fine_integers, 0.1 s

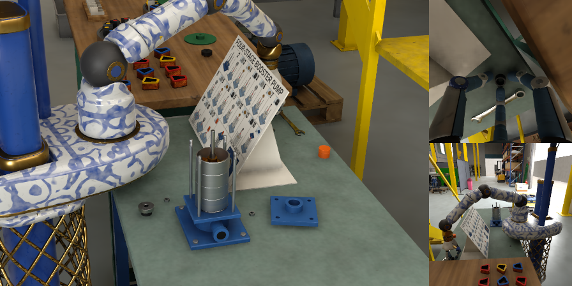R 635 148 15, -1 0 -100, 99 11 -1, 30, tips 0 -23 147, 20 12 146, -20 12 146. Base. Camera -505 -1480 958, 45 76 -47, 87 -50 2
63506,14837,1504,-20939,-23321,66,3025,0,-2320,14655,2000,1157,14624,-1999,1151,14647,0,0,0

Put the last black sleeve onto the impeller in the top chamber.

63494,14835,1524,-20939,-23324,58,2445,0,-1820,14655,1600,957,14624,-1599,951,14647,-8,7,0
